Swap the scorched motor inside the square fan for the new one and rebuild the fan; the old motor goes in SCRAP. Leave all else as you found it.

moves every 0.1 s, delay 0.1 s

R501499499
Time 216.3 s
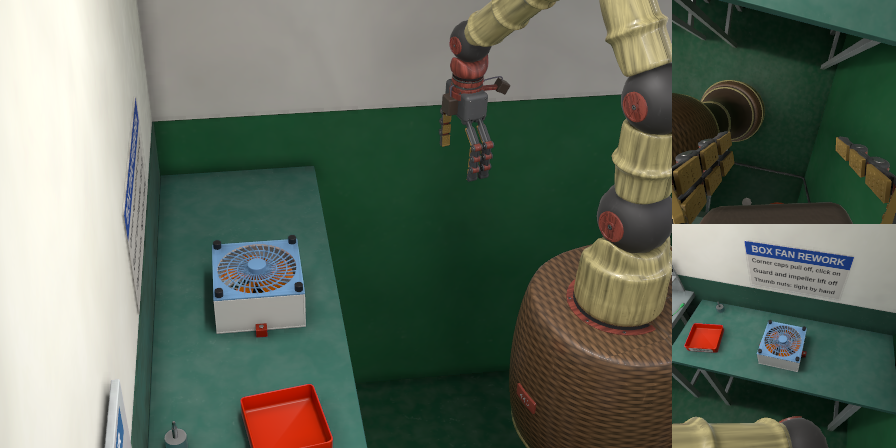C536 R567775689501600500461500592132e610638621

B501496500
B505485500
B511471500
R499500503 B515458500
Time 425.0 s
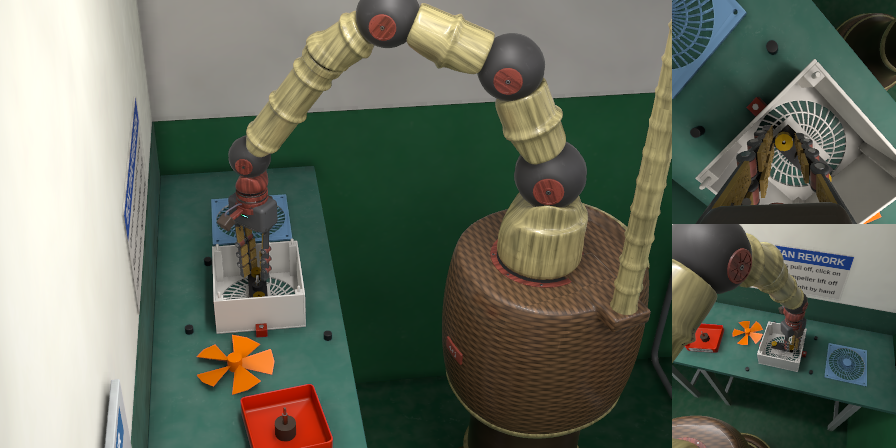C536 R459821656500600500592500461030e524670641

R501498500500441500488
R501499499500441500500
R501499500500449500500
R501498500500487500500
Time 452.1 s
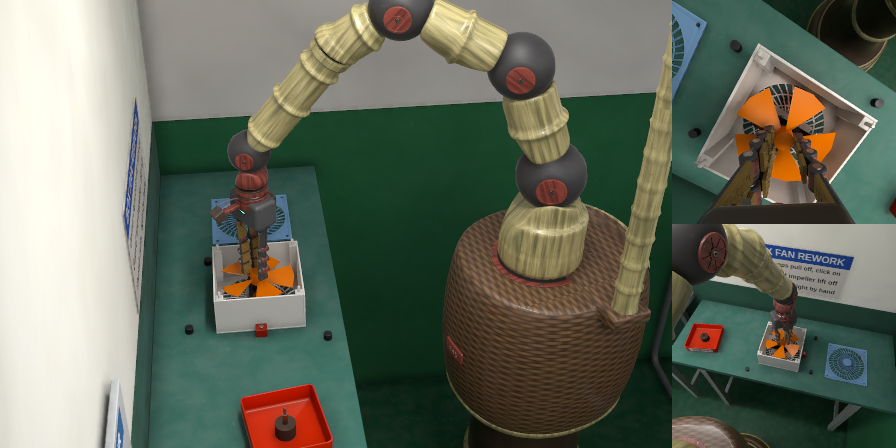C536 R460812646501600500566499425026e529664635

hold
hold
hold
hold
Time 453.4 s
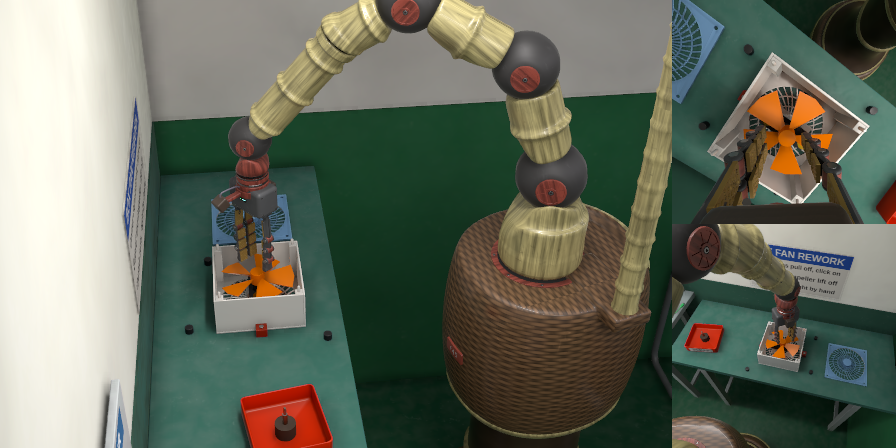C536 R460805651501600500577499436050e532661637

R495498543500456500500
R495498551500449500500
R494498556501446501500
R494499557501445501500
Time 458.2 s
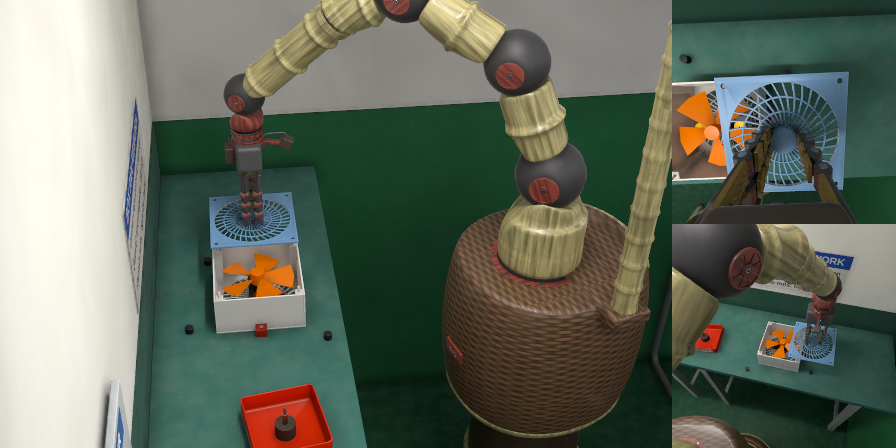C536 R457798672501600501487500599036e533661646

R509499439
R508499447
R507503460
R505507472
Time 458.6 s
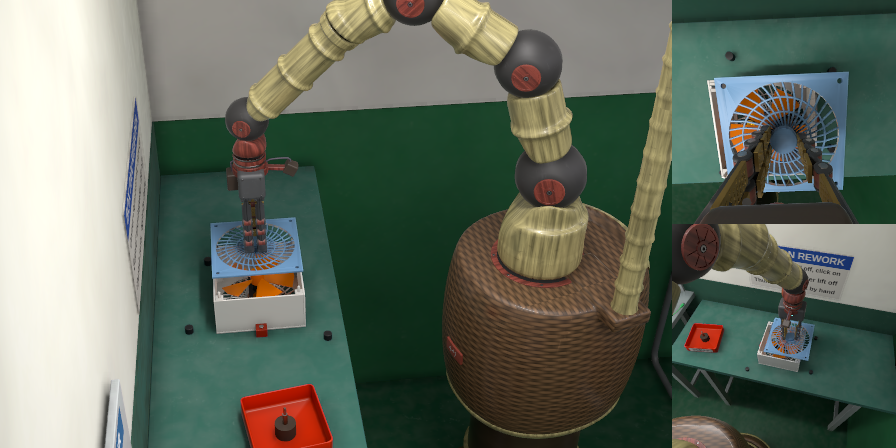C536 R460799651501600501487500599036e535658636

R503508485
R502507493
hold
hold
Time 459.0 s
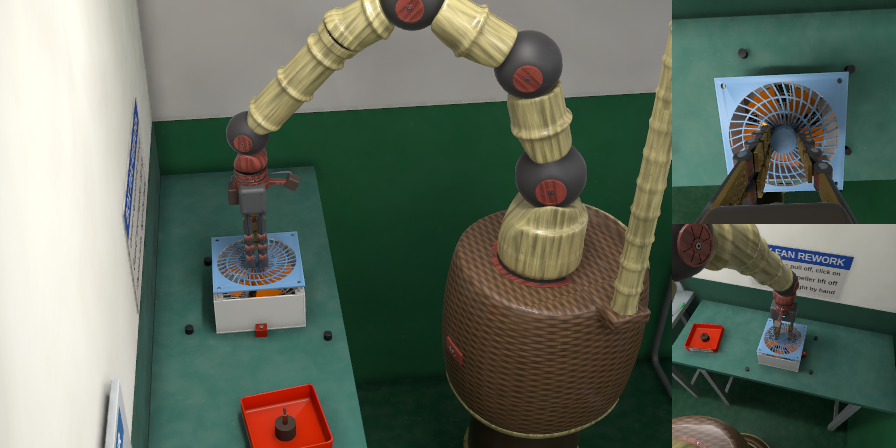C536 R460802647501600500487501599036e534659634

hold
hold
R501499499
hold
R501500500
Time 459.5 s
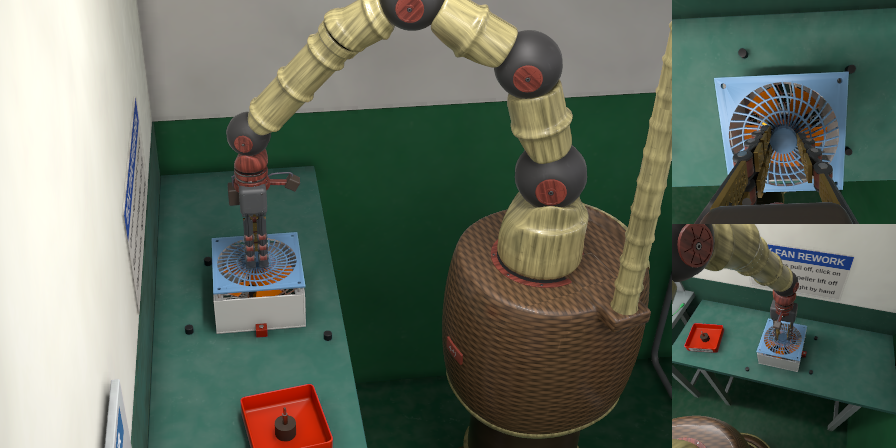C536 R460802646501600500487500599036e534659634

R501502500
R502504500
R502504499
R502504499
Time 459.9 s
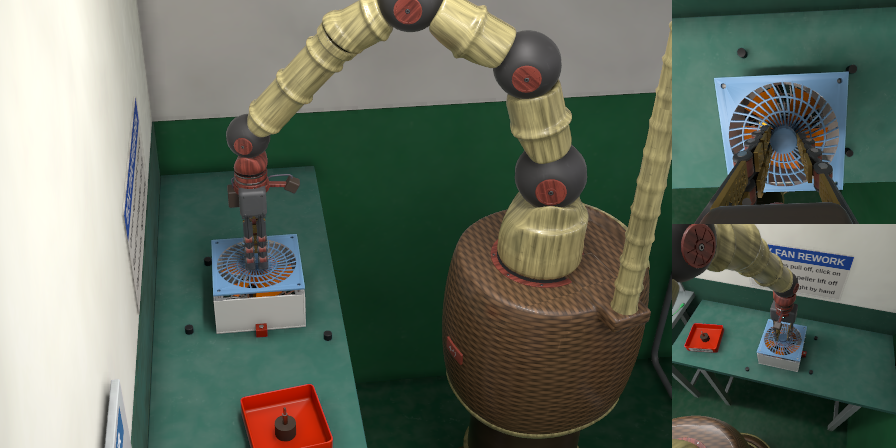C536 R460804647501600500487500599036e533660635

R501504499
R501503500
R501502500
R501501500
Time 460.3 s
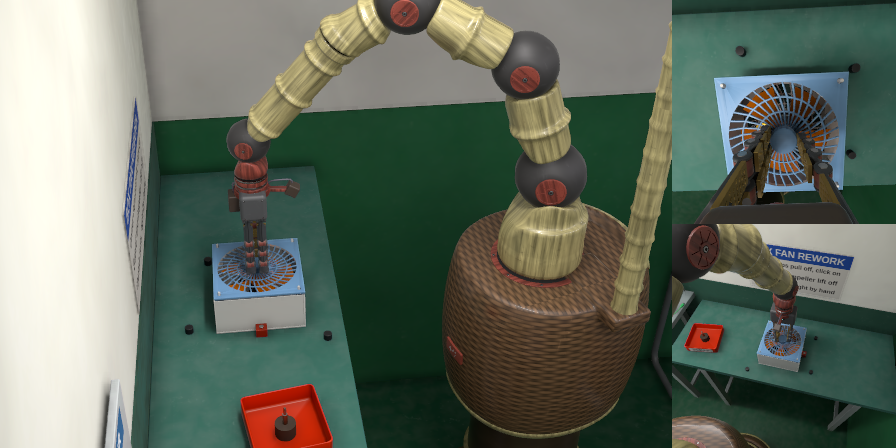C536 R460806647501600500487501599036e532661635

hold
hold
R501500499500501501512
hold
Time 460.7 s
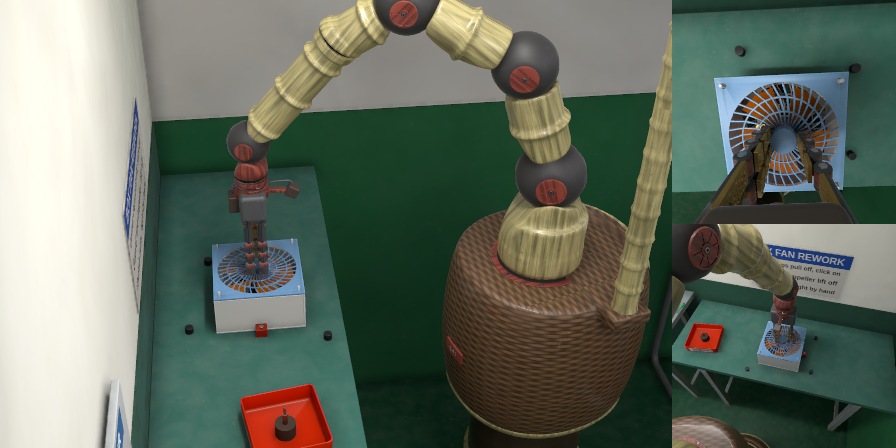C536 R460807647501600500488500599036e532661635

R502500500500500500500
hold
hold
hold
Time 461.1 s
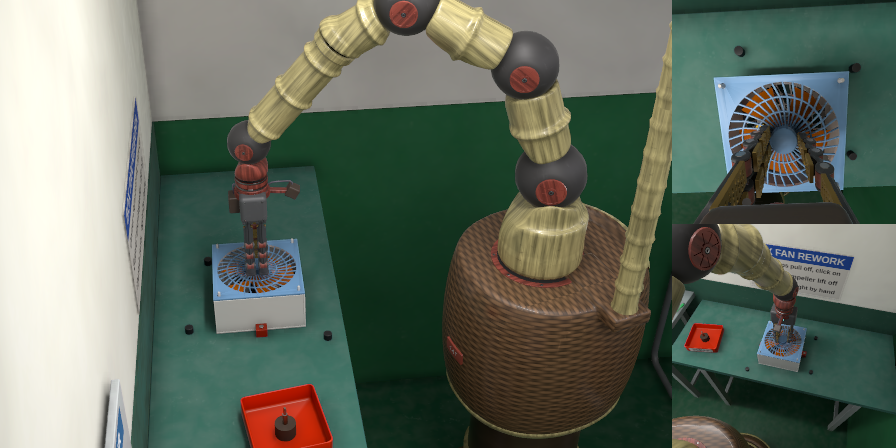C536 R460807647501600500488501599045e531661635

R502497499
hold
hold
hold
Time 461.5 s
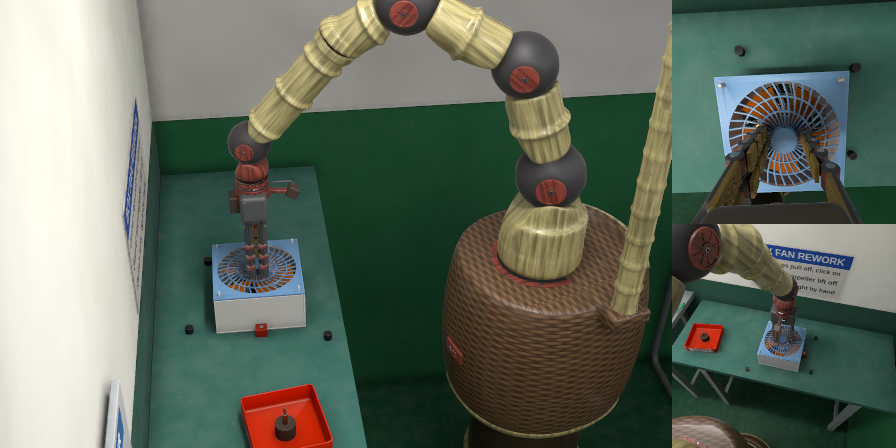C536 R460807646501600500488501599048e532661635

R501496500
R501492500500500500481
R501484500
R501479500
R503478503
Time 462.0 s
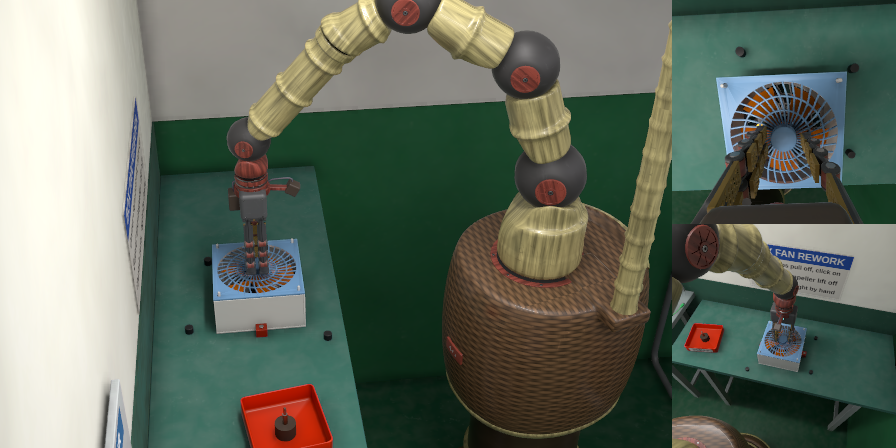C536 R460803647501600500488501599048e534658635

R506482509
R508489520
R512495530
R517498541
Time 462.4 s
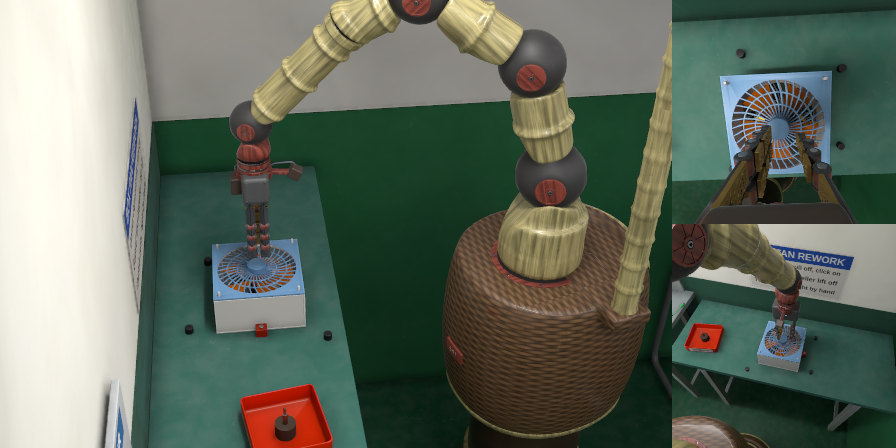C536 R462798652501600499488501599029e538656638

R521498548
R523498551
R522499549501500500500
R518501542
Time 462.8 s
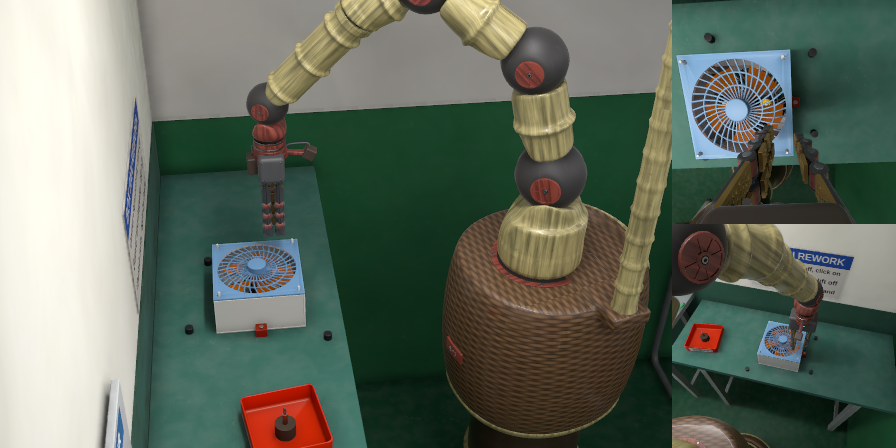C536 R470797672501600499488501599029e542655647

R514505534
R509513522
R506521512
R504529504
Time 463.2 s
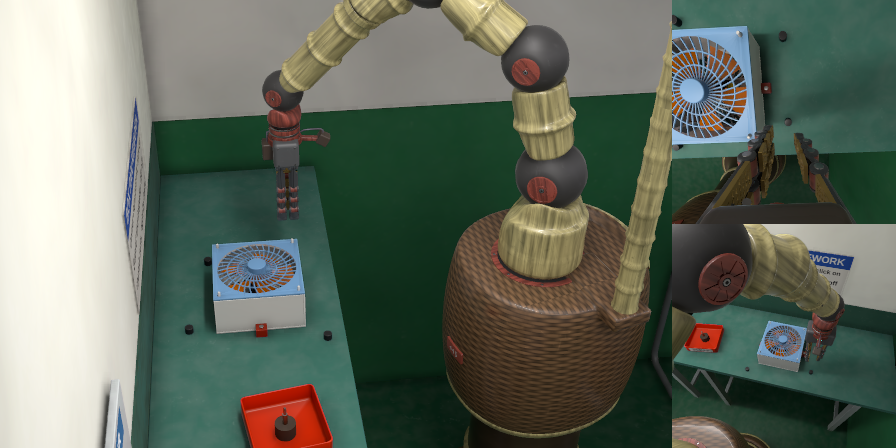C536 R475802684501600499488501599029e541658652

R503534501
R501536500
R501535500
R501528499
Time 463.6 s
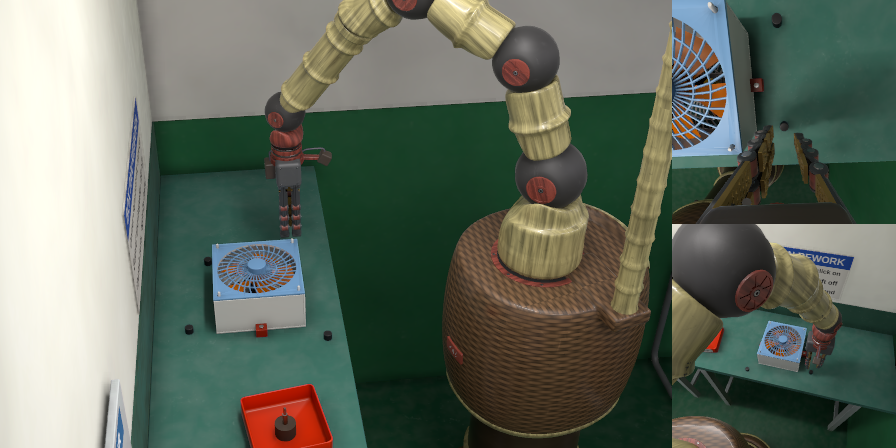C536 R476816685501600499488501599029e534666656

R502520499
R502511499
R502505499
hold
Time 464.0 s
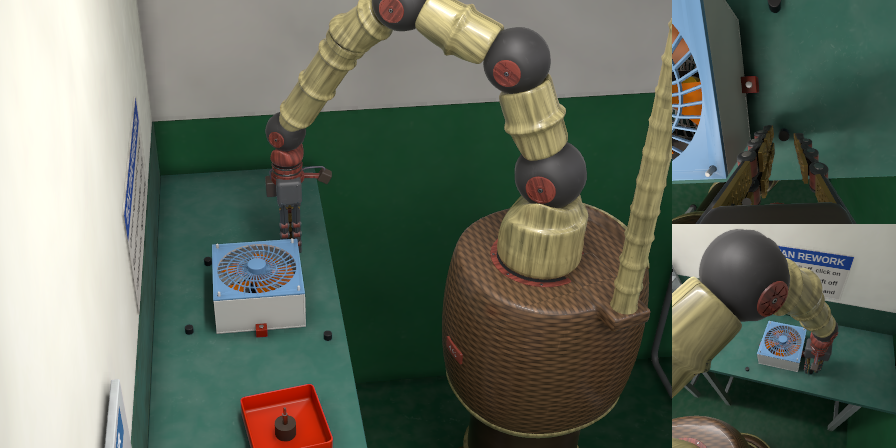C536 R476824685501600499488501599029e531670657

hold
hold
R501500500
R501503500
R502508500
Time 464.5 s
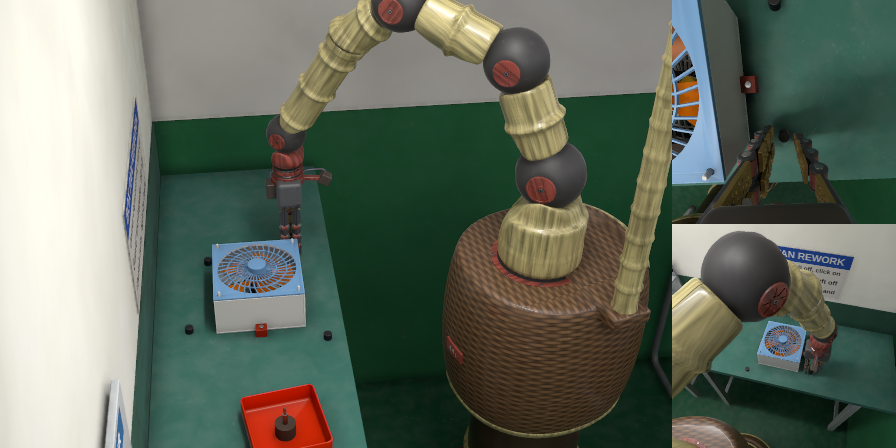C536 R476825685501600500488501599029e531671658

R502511500500500500479
R502509500
R501505500
R501501499
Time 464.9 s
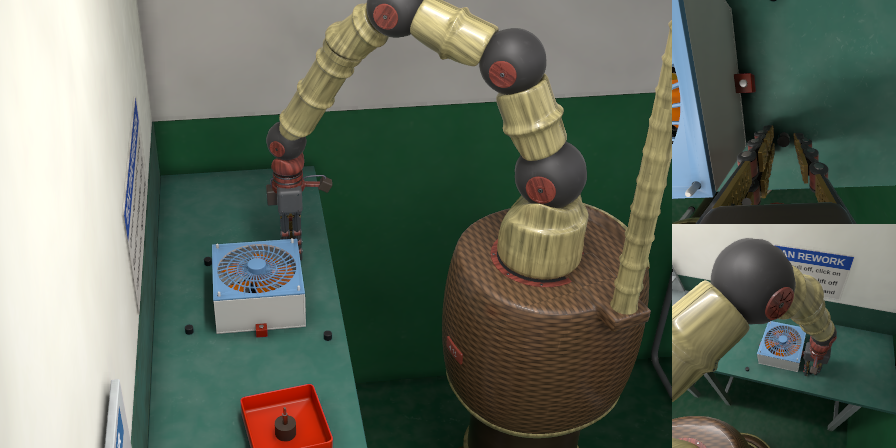C536 R476830685501600499488501599029e529674659

hold
hold
hold
hold
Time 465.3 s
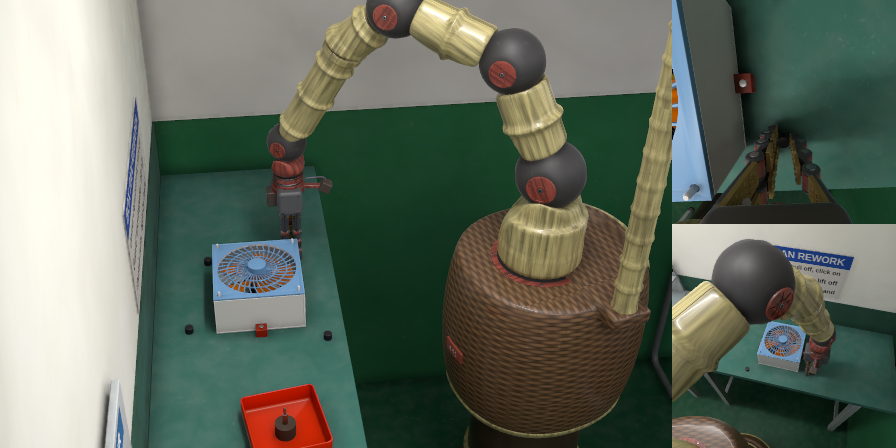C536 R476830685501600500488501599016e529674659

hold
hold
R501497500
R501494500
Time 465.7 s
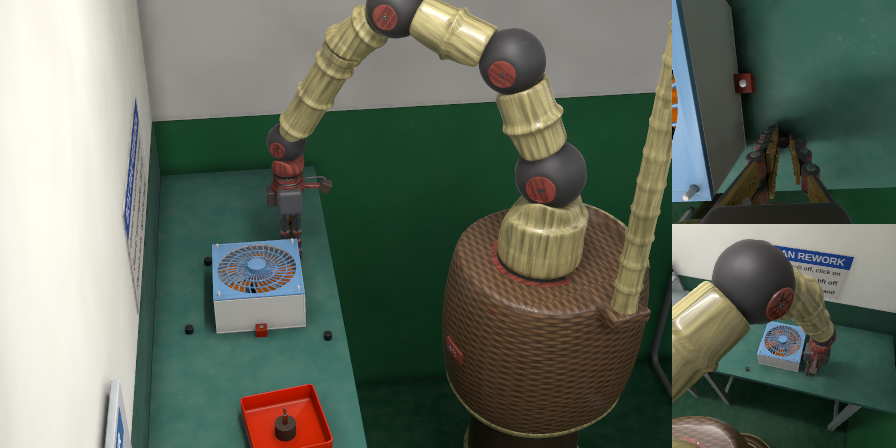C536 R476830685501600500488501599015e529674659

R501487500
R501479499
R501468499
R501459499
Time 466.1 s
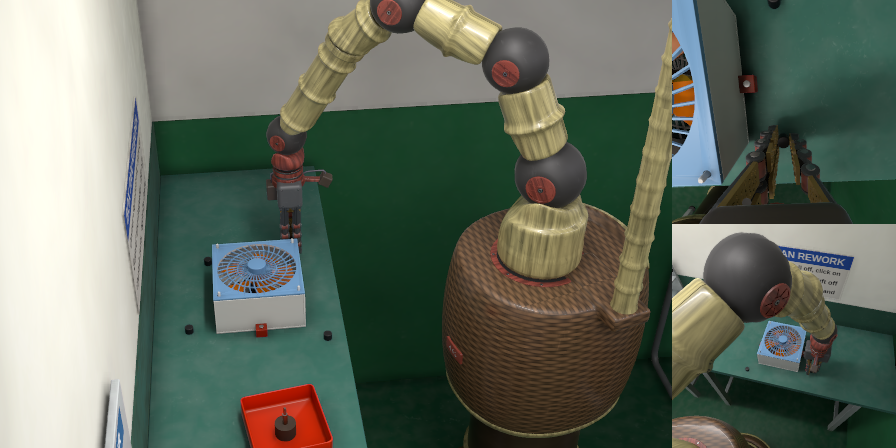C536 R476822685501600500488500599015e532669657

R501454498
R502454495500500500500
R502459487
R504467478
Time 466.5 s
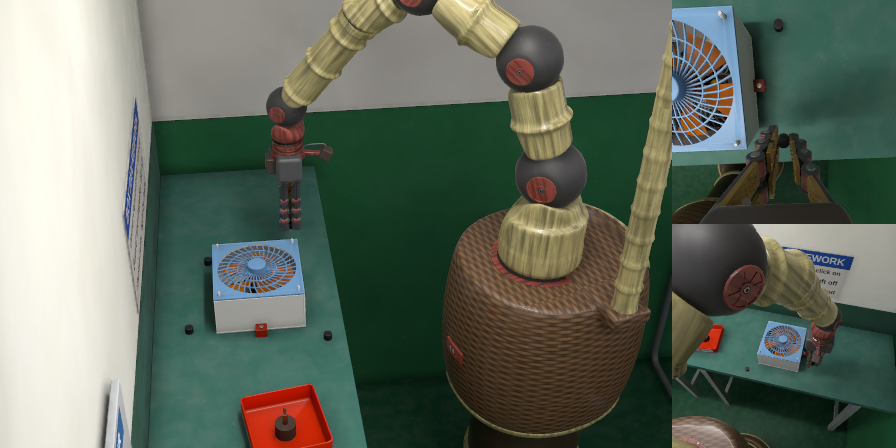C536 R476805683500600500487500599015e541658652

R504479471
R504489468
R504502472
R504510480
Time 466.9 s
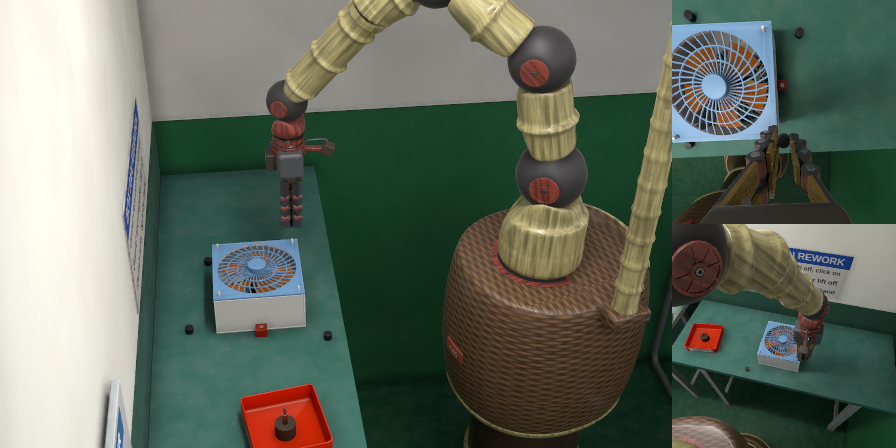C536 R477800671501600501488499599015e544654645

R503511489
R502507496
hold
hold
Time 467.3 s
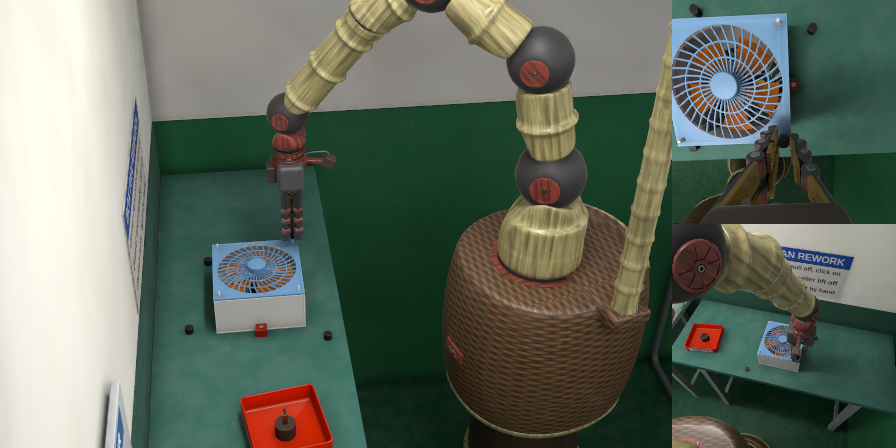C536 R478804669501600500488500599015e543655644

hold
R501498499
hold
R501499499
R502501500
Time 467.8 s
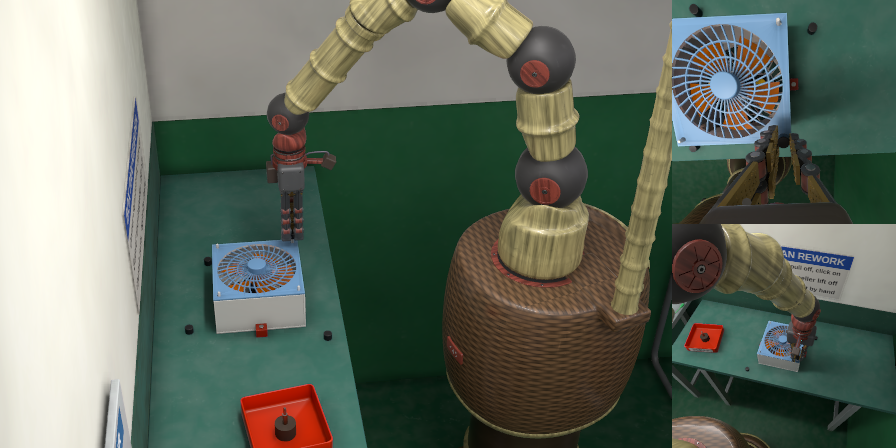C536 R477804668501600500488500599015e543655644

R502502500
R501503500
R501503499
R501504499
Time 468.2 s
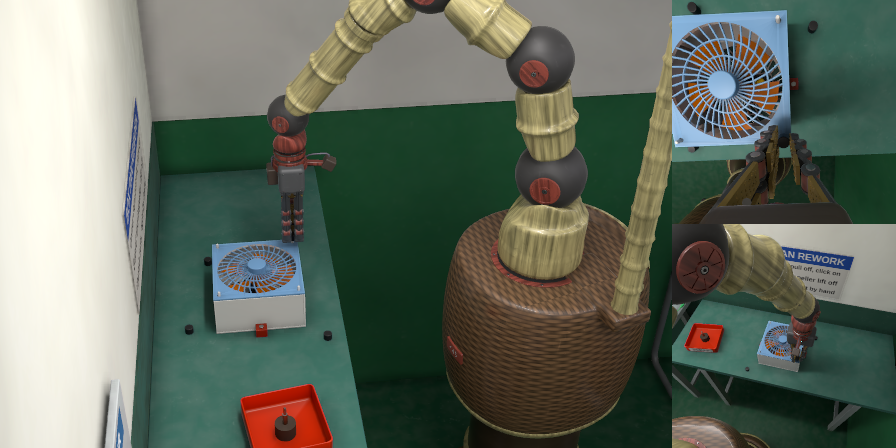C536 R478805669501600500488500599015e542656645

R501503499
R501502500
hold
hold
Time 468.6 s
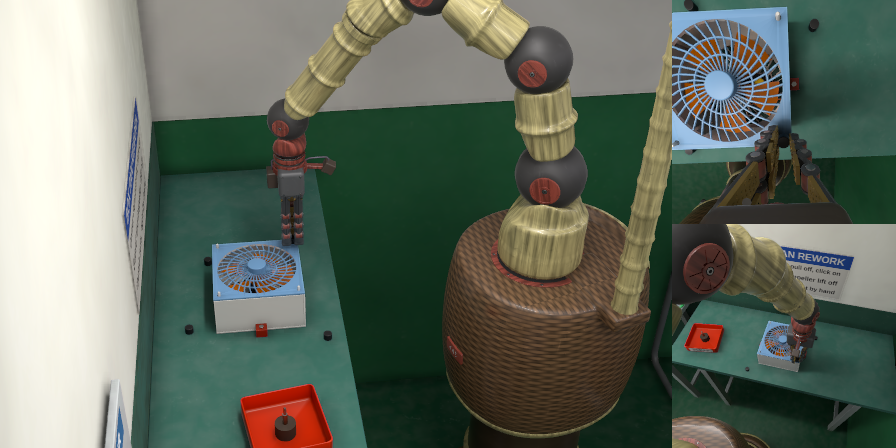C536 R478807669501600500488500599015e541657645

R502504499
R503507499
R503510499
R503512499
R503511499
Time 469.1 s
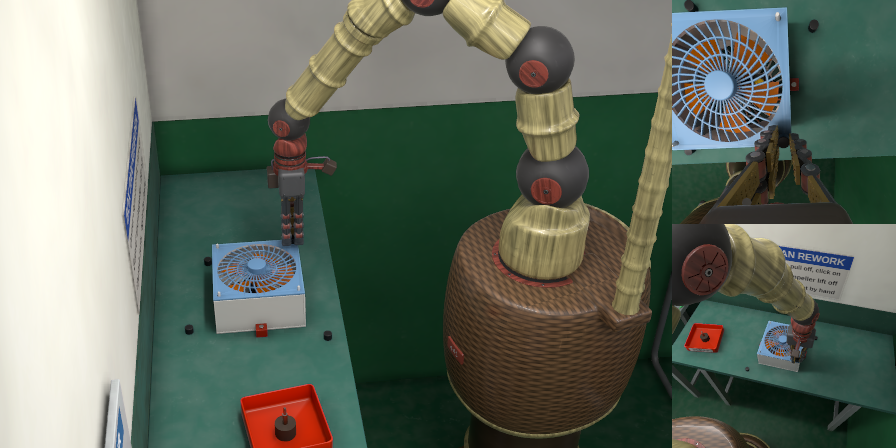C536 R478807669500600500488500599015e540657645

R503509499
R502505499
R502501499
R502499499
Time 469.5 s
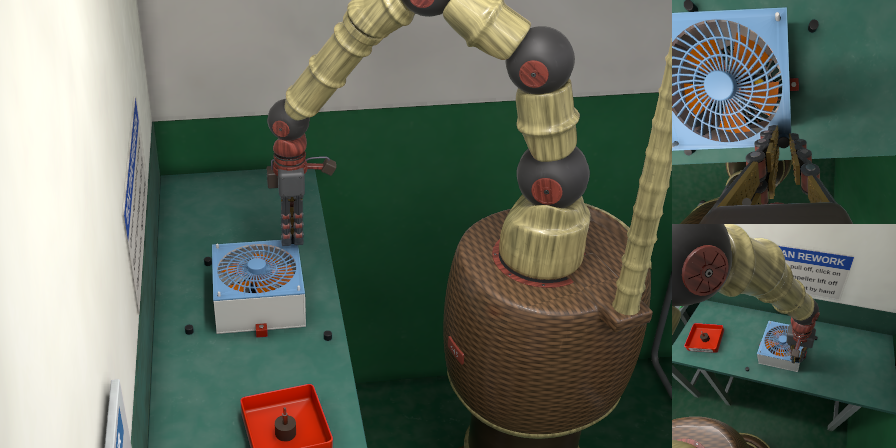C536 R477807669501600500488500599015e541657645

R502498499
R502497499
hold
hold
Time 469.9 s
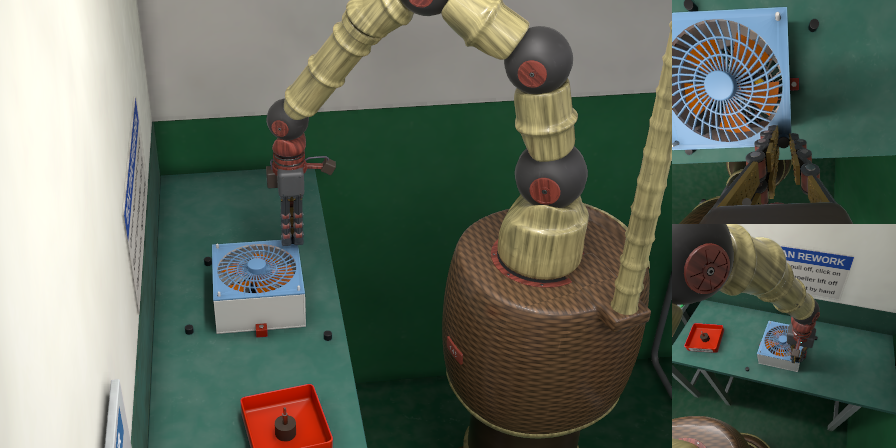C536 R478807669501600500488500599015e541657645

hold
R502502499
R502506499
R503509499
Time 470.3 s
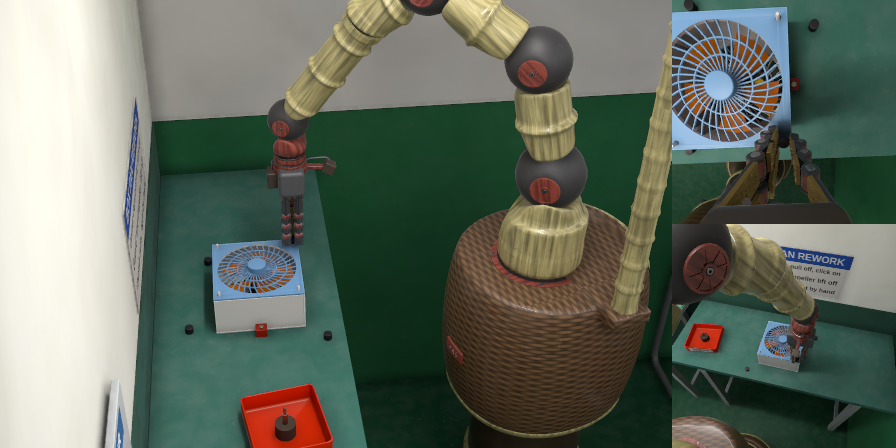C536 R478807668500600500488500599015e541657645

R503512499
R504515499
R504518499
R504520499
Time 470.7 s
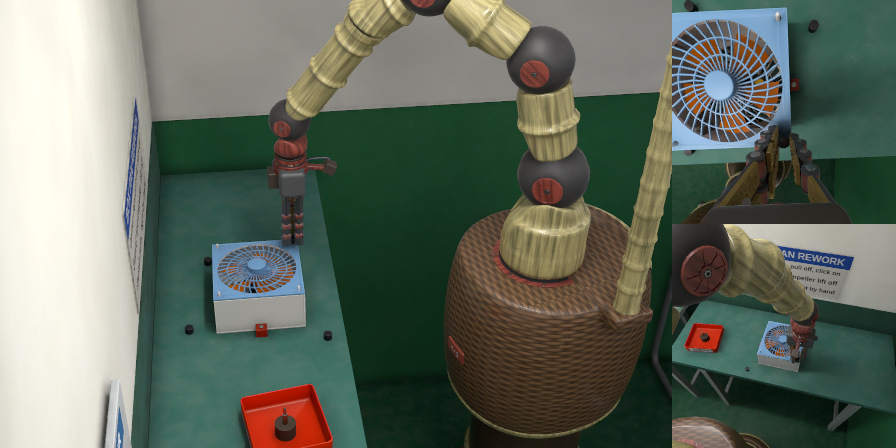C536 R478807669500600500488500599015e540657645

R504521498
hold
hold
R504516499
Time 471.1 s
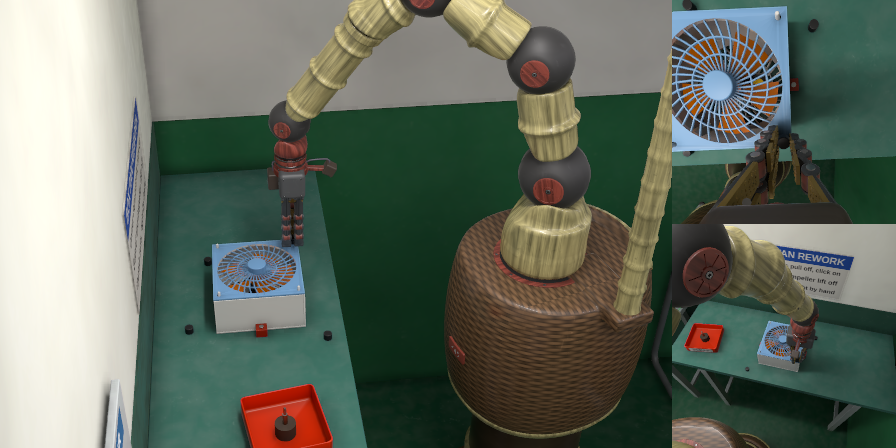C536 R478808669500600500488500599015e540658645

R504512499
R503506499
R502500499
R502497499
